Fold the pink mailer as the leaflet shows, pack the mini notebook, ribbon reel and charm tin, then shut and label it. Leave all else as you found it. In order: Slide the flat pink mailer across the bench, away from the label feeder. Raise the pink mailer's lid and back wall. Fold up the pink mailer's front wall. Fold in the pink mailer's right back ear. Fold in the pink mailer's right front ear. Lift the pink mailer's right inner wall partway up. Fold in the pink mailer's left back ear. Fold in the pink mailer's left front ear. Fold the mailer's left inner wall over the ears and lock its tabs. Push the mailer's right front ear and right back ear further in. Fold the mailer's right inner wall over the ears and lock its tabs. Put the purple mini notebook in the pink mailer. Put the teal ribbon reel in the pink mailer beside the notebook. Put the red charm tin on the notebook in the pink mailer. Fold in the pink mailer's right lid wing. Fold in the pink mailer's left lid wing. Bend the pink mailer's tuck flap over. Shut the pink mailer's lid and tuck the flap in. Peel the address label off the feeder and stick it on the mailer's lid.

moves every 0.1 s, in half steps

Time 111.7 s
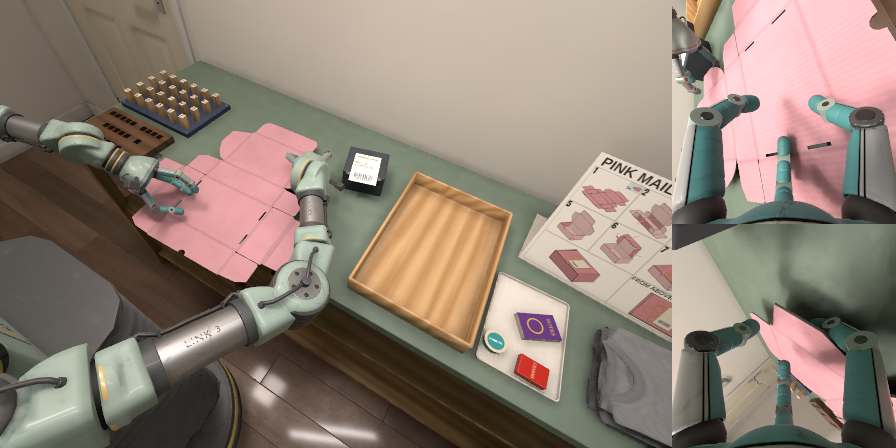C553 R493657420494559581418543462063t500461646i534519647m466520646e494619301 L415658385578563494466533412063t500540646i534480647m466480646e300610391

R493484496500482485500 L498528506
R486472492501462473500 L500520500
R479458484503446464500 L501514498m498500501
R477450477506434460500i500499500
R476444473508430461500 L501512498m495502501
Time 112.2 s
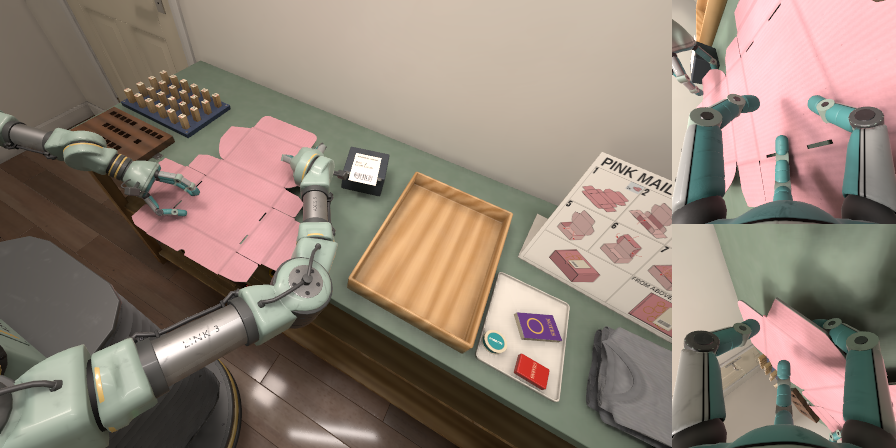C553 R491653419486560579434554448063t500461646i534521647m466520646e495616301 L415662387581558495465541416061t500539646i534480647m469479646e299612390

R477442471510426461500
R475440462516424463500i499498500 Lt500501501m493502502
R473438454523424467500 Lm492503502
R475438446527422470500 Lm491503502
R473434437531420471500 Lm489502502
